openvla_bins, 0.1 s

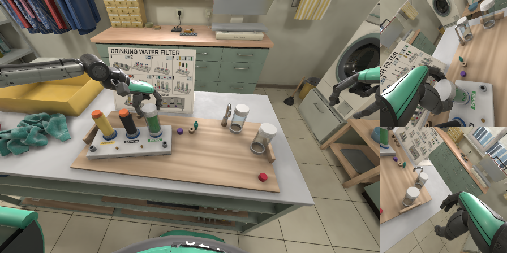R 429 -53 397, 0 66 75, -39 -69 61, 44, tips 15 17 124, 24 76 125, 7 76 126, -10 40 66, -21 39 60. L -154 -63 550, 1 68 74, -73 50 -46, 51, tips 14 -14 124, 24 -79 125, 7 -80 125, -10 -43 56, -22 -42 50. Base. Head 7 45. Camera 1390, -1 -68 -74

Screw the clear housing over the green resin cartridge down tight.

128 128 128 128 128 128 119 128 128 128 128 128 128 128 128 128 128 128 128 128 128 128 128 128 128 128 148 151 95 128 128 128 128 128 128 128 128 128 128 128 128 128 128 128 128 128 128 128 128
